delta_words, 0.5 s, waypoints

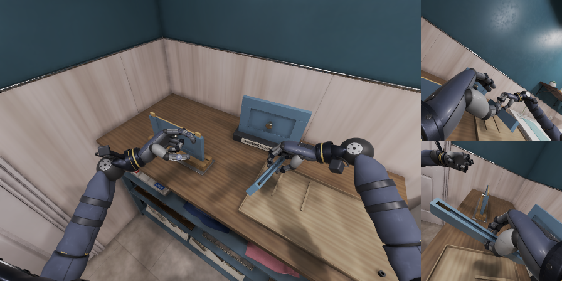R 213 487 393, -45 89 0, -65 -33 68, 14, tips 15 31 124, 24 60 125, 6 60 125, -10 43 56, -22 42 51. L -63 374 370, 97 8 -23, -24 36 -90, 37, tips 15 -20 124, 24 -73 126, 6 -73 126, -10 -40 66, -21 -39 59. Base. Head 16 43. Camera 666, 0 68 73, 100 0 0

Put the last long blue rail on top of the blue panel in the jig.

R left 22 up 62 near 26 tipnear 3 cw 11 tipleft 31 close 14t502518494i498489496m500492497r500499500l500500500 L right 133 up 18 near 5 tipaway 7 cw 4 tipright 5 open 1t500500500i500500500m500500500r500500500l500500500 B500500500
